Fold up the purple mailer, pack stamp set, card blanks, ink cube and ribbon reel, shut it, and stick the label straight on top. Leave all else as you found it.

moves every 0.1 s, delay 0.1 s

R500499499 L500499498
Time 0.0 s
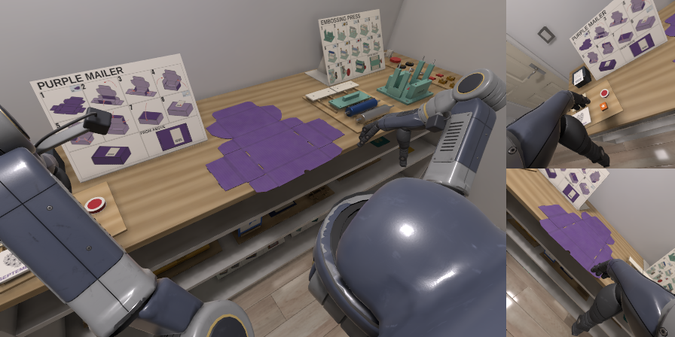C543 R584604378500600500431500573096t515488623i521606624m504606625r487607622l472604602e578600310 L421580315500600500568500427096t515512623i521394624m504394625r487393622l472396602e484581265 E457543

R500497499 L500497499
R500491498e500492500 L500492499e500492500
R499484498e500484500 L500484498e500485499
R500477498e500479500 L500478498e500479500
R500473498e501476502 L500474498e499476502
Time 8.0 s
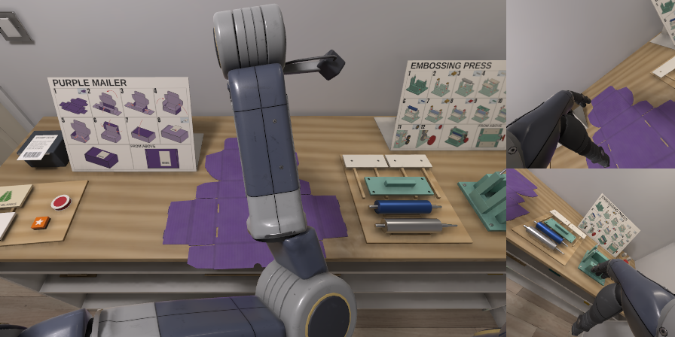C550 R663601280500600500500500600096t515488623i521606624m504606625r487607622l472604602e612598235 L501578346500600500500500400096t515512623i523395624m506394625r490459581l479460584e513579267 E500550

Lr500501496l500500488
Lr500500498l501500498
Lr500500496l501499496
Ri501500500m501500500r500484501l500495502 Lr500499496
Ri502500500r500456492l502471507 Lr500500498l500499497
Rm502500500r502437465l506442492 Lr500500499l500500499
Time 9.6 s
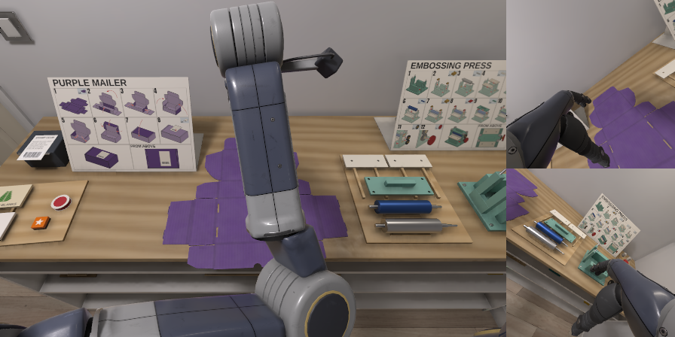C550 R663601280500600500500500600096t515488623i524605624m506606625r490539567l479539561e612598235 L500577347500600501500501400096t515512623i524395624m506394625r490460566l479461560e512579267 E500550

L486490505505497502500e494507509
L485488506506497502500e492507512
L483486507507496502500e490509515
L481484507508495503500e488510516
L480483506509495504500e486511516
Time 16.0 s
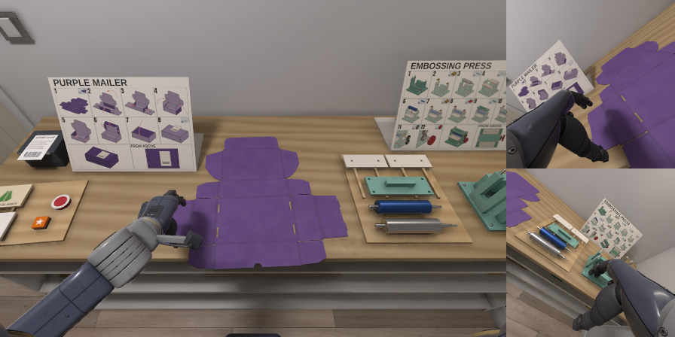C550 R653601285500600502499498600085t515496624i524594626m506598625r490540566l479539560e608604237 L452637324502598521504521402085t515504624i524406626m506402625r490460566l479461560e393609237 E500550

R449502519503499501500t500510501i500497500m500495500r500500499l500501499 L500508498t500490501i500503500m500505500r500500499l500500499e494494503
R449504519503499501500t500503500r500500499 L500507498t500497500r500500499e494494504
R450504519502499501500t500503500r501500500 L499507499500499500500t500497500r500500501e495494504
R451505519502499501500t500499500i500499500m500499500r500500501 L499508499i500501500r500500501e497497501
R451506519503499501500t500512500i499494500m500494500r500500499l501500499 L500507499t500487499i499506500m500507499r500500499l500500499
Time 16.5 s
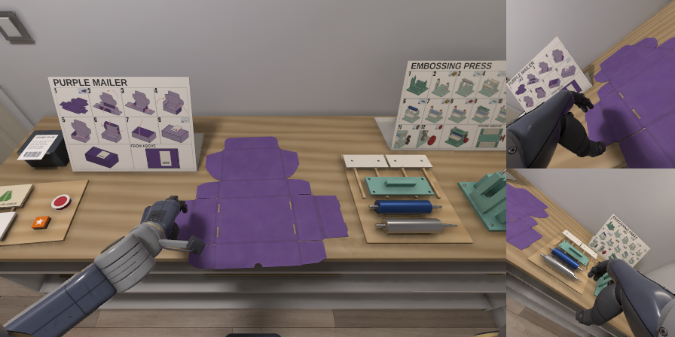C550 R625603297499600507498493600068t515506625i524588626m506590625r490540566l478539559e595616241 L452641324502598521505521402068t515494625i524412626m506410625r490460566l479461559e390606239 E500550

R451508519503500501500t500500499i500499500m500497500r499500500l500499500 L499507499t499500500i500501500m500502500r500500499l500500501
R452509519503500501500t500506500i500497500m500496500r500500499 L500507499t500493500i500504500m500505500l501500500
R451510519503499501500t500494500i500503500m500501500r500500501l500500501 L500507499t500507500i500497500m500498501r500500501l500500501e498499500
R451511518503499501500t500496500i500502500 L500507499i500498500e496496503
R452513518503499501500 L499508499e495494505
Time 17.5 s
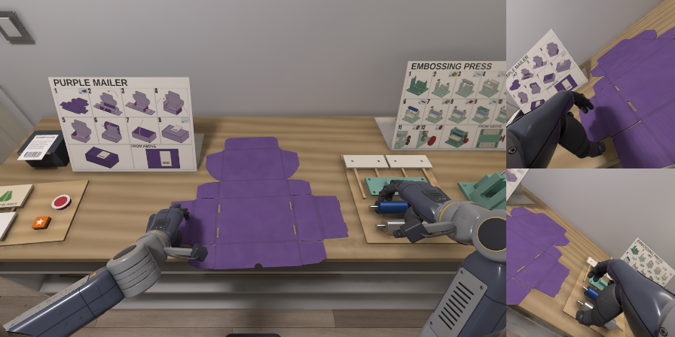C550 R572618319497599516496484599066t515506624i523587626m506587625r490540566l479539560e557631241 L452650324502598521505520402066t515494624i523413626m506412626r490460566l478461560e388604240 E500550

R462532514503500501500 L500507499
R466538513 L501507499
R474543511502499500500e457487476 L501507499
R482547507 L501507499
R491541503 L501506499
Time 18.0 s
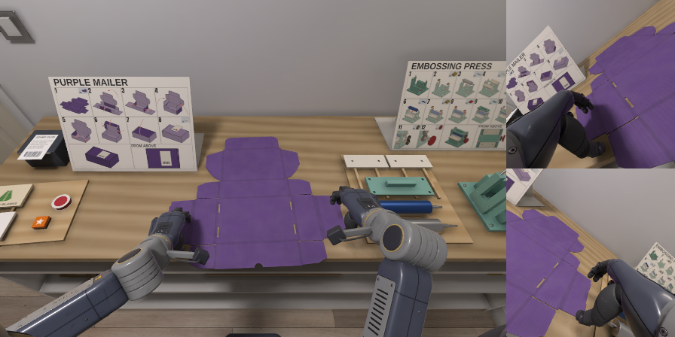C550 R552637327496598520496480598066t515506624i523587626m506587625r490540566l479539560e532627229 L452654324502598521505521402066t515494624i523413626m506412626r490460566l479461560e389605239 E500550

R499533500 L501505499
R502526499 L500506500
R501521500 L500507500501500500500
R501514500
R500509500 L499508500
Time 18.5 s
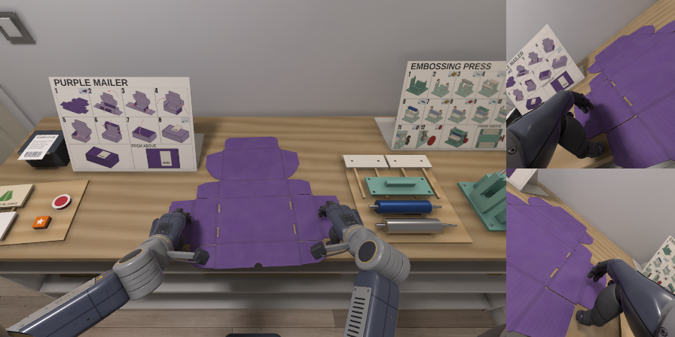C550 R549655329496598520496479598066t515506624i523587626m506587625r490540566l479539560e524623224 L452655324503598520505520402066t514493624i523413626m506412626r490460566l479461560e389605240 E500550

hold
hold
Rt500499500
Lt502503501
L500507501
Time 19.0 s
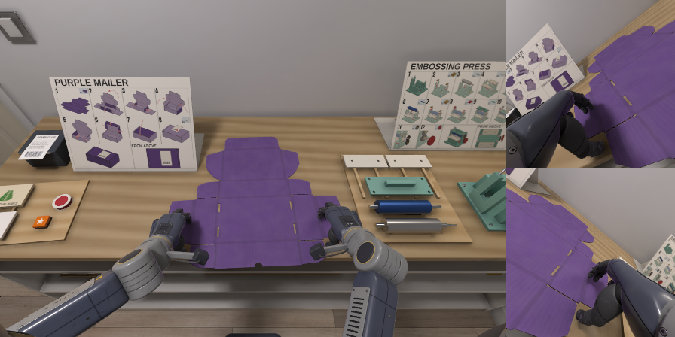C549 R549656329496598520496480598065t515507624i523587626m506587625r490540566l479539560e524624224 L452655324504598520505520402064t514492624i523413626m506412626r490460566l479461560e389605240 E500550

R499505501 L502507501t502504501
R497504501t500498501 L505506501t502504500
R493504501 L508506501t503505500
R491504500 L510506501
R492504500e491495497 L509506501
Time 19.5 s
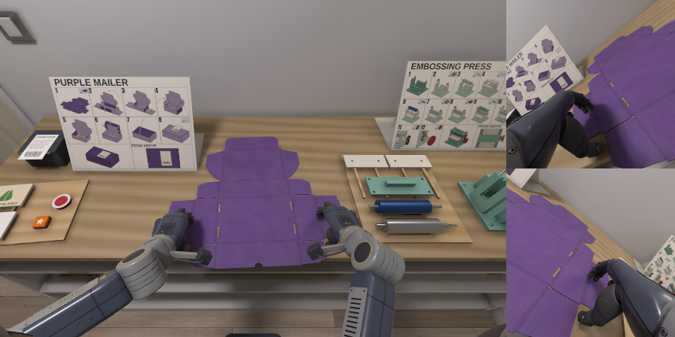C549 R548655329497598520495480598066t510506624i523587626m506587625r490540566l479539560e524623224 L454655324503598520504520402065t509492624i523413626m506412626r490460566l479461560e390606241 E500550

R495504500501500502500t507498500e493497498 L507505500t511505501
R498503500501499505500t508499500 L503504500501500496500t512504501
R499500500500498508500t509499500 L501502500501501492500t513504501
R501497500500498511500t509499500 L500499500502502489500t512504500
R501494500500498514500 L501496499502502486500t512503500
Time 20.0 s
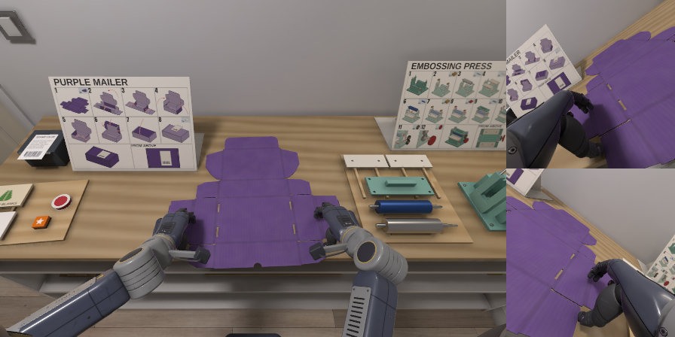C550 R546655328489597520495480598067t511505624i523587626m506587625r490540566l479539560e524623224 L455655324510598520504520402067t512495625i523413626m506412626r490460566l479461560e390605240 E500550

R500491499500497516500t510500501 L502492498502503484500t512502500
R499489499499495517500t511501501 L503488498502505484500t513499500
R495486499499493516500t512502501 L506485499501507484500
R491485499499491515500t513502500 L510484500500508485500t514497500
R485485499498490512500t514503500 L517483501500509487500t514496500
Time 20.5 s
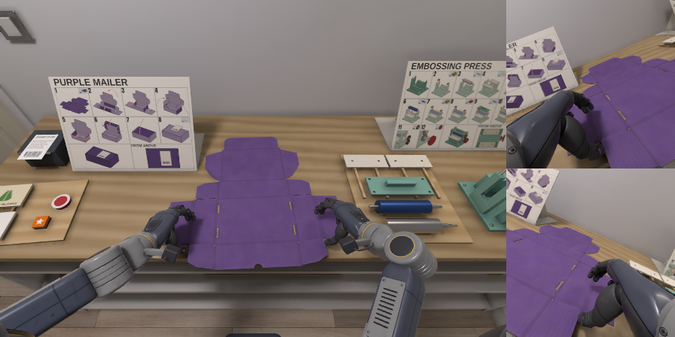C550 R546649329462591516491479597068t510504624i523587626m506587625r490540566l479539560e533628230 L456649324537591519499520402070t512498624i523413626m506412626r490460566l479461560e382594236 E500550

R478485498498490509500t515504500 L523483501500510490500t515495500
R471487498499489506500t516504501 L531485500500510494500
R464492498499489504500t517504501 L538490500500510497500t517492501
R459500497500490501500t515504501 L543499501501510499500
R461507498502491498500t505500500 L541508502502508503500t508495500e514524528
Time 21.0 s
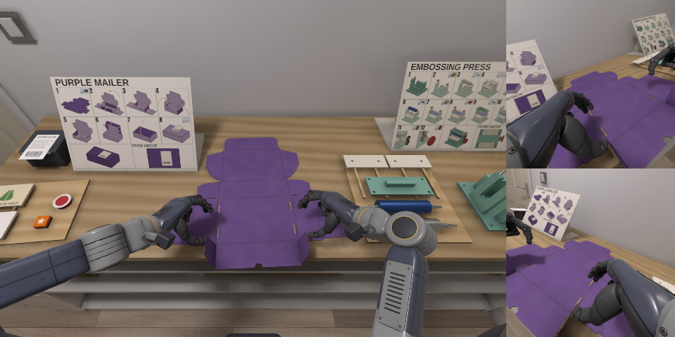C549 R532640328451587504472480594062t526510624i523587626m506587625r490540566l479539560e544630236 L469640325549587507480519404064t527491624i523413626m506412626r490460566l479461560e376579253 E500550

R466506498503493495500t498499500 L536507501504505505500t503499500e518528523
R470509496504497493500t496499500 L532509499504503507500t501500500
R476514495505500493500t494499500 L526514498504500508500t499501500
R482518497504501493500t496498500e481493484 L519518498503498508500t496502500
R488520498503501494500t495498500e484494488 L512519499502498507500t494502500
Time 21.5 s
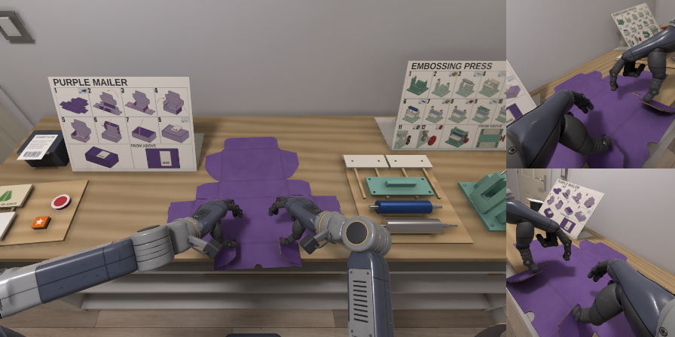C550 R516647326461592505462479590065t522508624i523587626m506587625r490540566l479539560e540629229 L486647325538592509471521406063t528491624i523413626m506412626r490460566l479461560e385594266 E500550

R494518499502502495500t494498500 L507518500502499505500t493503500
R499514499502501496500t494499500 L502514500502500503500t493502500
R503509499t495499500 L499509499501500502500t491502500
R503509499500500499500t494499500 L498510499t490502500
Rt492497500 L498509501501500502500t488504501
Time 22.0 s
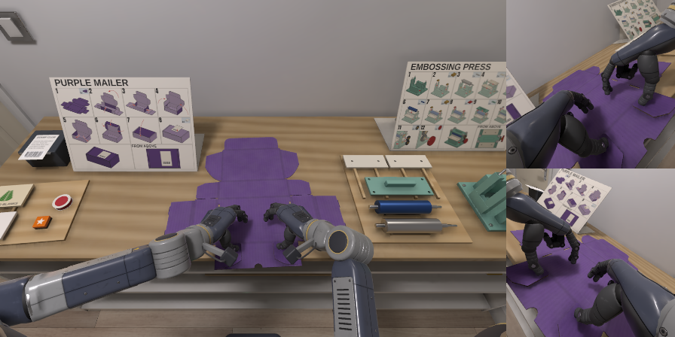C549 R514653327468594508462479590064t520509624i523587626m506587625r490540566l479539560e535627226 L488653326532594511471521406062t523490624i523413626m506412626r490460566l479461560e391601267 E500550

Rt491496500 Lt486506500
R501507502501500500500t490495500 L498508503t484507500
R502501502t489494500 L497503503t483508499
R503493502t488494500 L495495503t483508499
R506480502t491495499 L493482502t486507498
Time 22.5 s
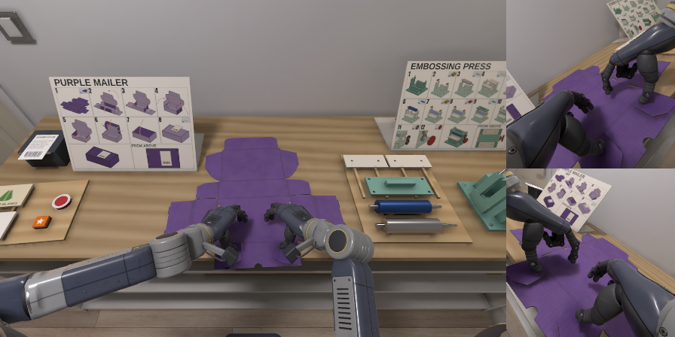C550 R514653326469595508462480591066t513506625i523587626m506587625r490540566l479539560e535627226 L488652325531595510471520406066t512493625i523413626m506412626r490460566l479461560e391601267 E500550

R509468500t497498499 L491468499t495503499
R515461498502498499500t501500500 L485461497501501501500t500501500e482467507
R519461498502497497500t506502500 L483461497502503503500t509497501e480459509
R513476499t507503501 L489476498t510496501
L497492499500501501500t509496501
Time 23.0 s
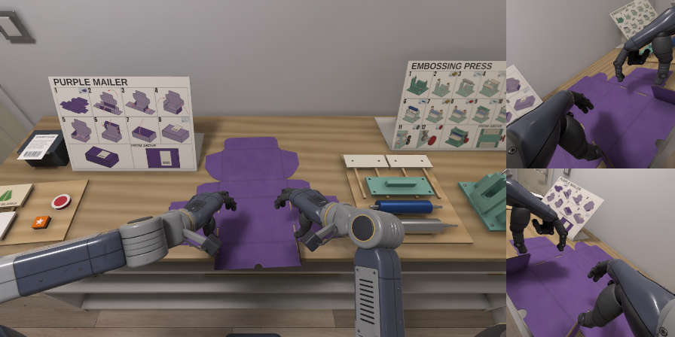C550 R521635326471595510460479589068t511504624i523587626m506587625r490540566l479539560e543630232 L480635325528595512468522408069t509497624i523413626m506412626r490460566l479461560e383587269 E500550

hold
R500500499
hold
hold
R501500499 L502500499
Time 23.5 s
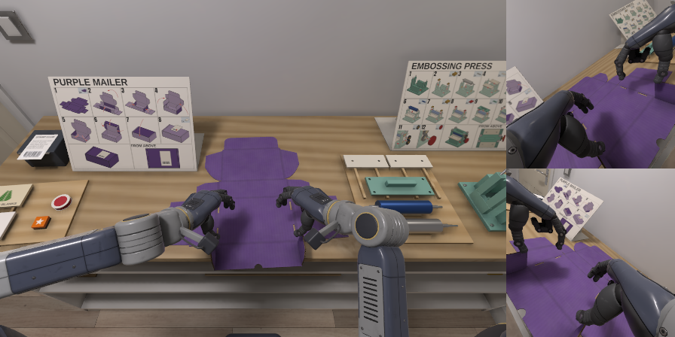C550 R521634326471595509460479589066t515506625i523587626m506587625r490540566l479539560e545630233 L480635324528595512468521408066t515494625i523413626m506412626r490460566l479461560e382585270 E500550

L502500500
R501500499
L501500499
hold
hold
Le502508494
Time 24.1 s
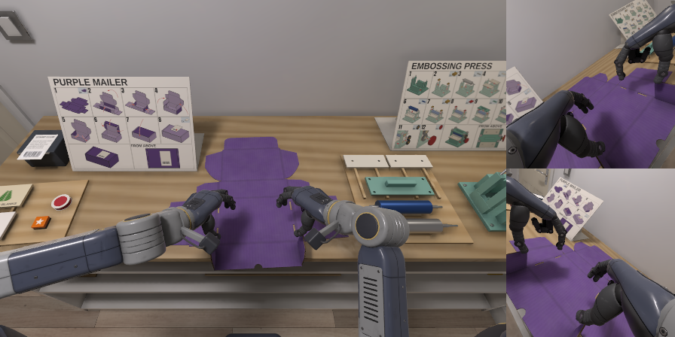C550 R522635326471595509460479589066t515506625i523587626m506587625r490540566l479539560e545630233 L480635325528595512468521408066t515494625i523413626m506412626r490460566l479461560e382585270 E500550

Le505522484
Le508530477
Le511532476
R501499499 Le515531476
Le518531476
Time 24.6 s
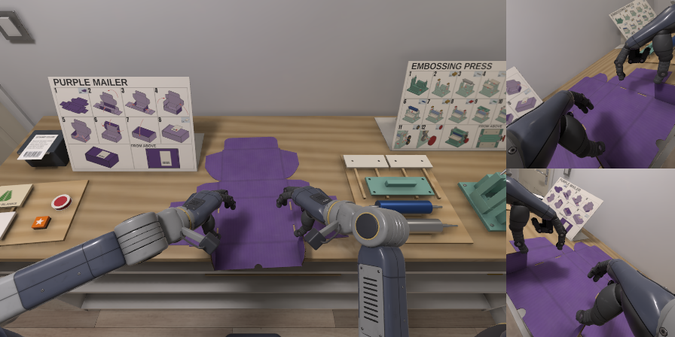C550 R522635326471595509460479589066t515506625i523587626m506587625r490540566l479539560e545630233 L480635325528595512468521408066t515494625i523413626m506412626r490460566l479461560e386597261 E500550

Le521530476
Le523529476
Le526527477
Le529526478
L501499499e526521482
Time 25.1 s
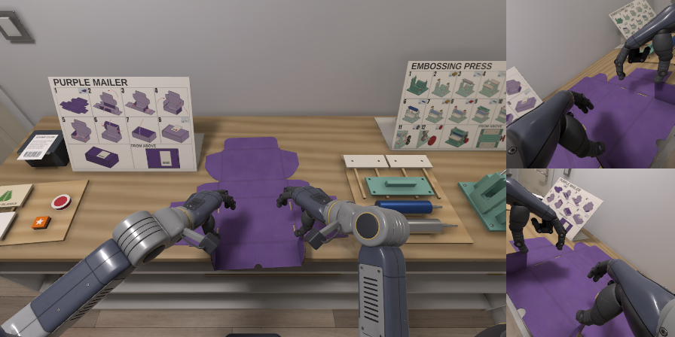C550 R522635326471595509460479589066t515506625i523587626m506587625r490540566l479539560e545630233 L480635325528595512468521408066t515494625i523413626m506412626r490460566l479461560e398613247 E500550

Le515510491
hold
R500500499
hold
hold
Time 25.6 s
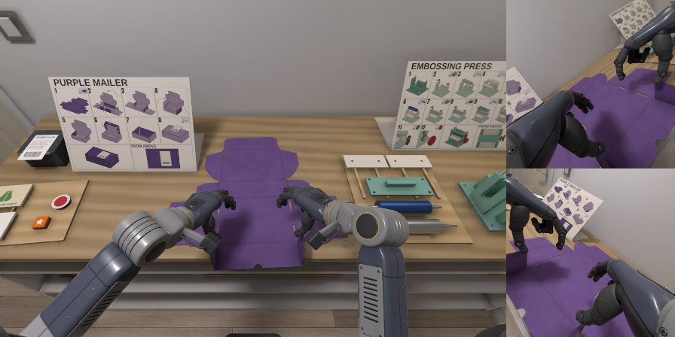C550 R522635326471595509460479589066t515506625i523587626m506587625r490540566l479539560e545630233 L480635325528595512468521408066t515494625i523413626m506412626r490460566l479461560e405619242 E500550

hold
R502499502500499499500 L499500502
R508499520501496498500 L490501518501504502500
R514500539502492497500 L481501536501508504500
R518501547503492496500 L478500545502507504500
R519500548503495496500e549487545 L476499546503505504500e481478535
